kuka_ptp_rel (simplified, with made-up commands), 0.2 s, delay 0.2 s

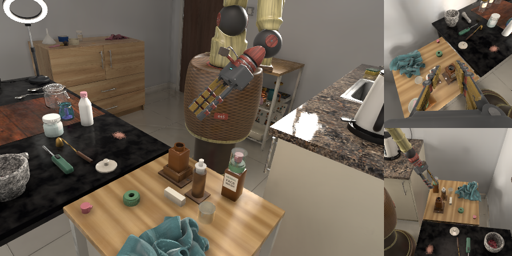R joints -13 6 40 113 -82 44 -25, 509 -82 245, 31 -63 -71, -92 -39 -6, 42. Torso joints 289. Base. Camera 1220 -60 553, -89 -5 -46, -10 99 8

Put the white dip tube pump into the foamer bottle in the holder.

PTP_REL {A1 -0.55, A2 1.93, A3 -0.57, A4 -1.88, A5 -1.65, A6 -1.31, A7 -3.14}
